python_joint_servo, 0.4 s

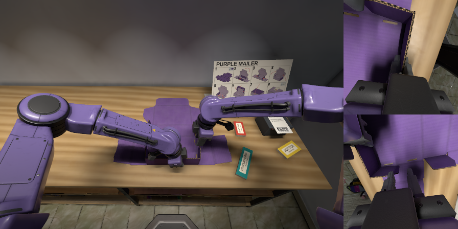R joints 116 33 50 109 -56 -67 -8, 459 -123 93, 0 5 -100, 100 0 0, 30. L joints 97 17 60 109 -79 -56 16, 380 -37 26, 1 -24 -97, -100 0 -1, 7. Torso joints 752. Base. Head 0 50. Camera 126 0 664, 64 0 -77, 0 -100 0
right.servo_j([2.022, 0.584, 0.866, 1.908, -0.972, -1.176, -0.141])
right.gripper.move(0.030)
left.servo_j([1.692, 0.303, 1.051, 1.905, -1.373, -0.969, 0.275])
left.gripper.move(0.007)
torso.move(0.752)
base.move(0.000, 0.000, 0.000)
head.move(0.001, 0.872)

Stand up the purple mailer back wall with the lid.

right.servo_j([1.852, 0.437, 0.951, 1.447, -0.831, -1.279, -0.380])
right.gripper.move(0.081)
left.servo_j([1.689, 0.301, 1.053, 1.900, -1.362, -0.972, 0.265])
left.gripper.move(0.000)
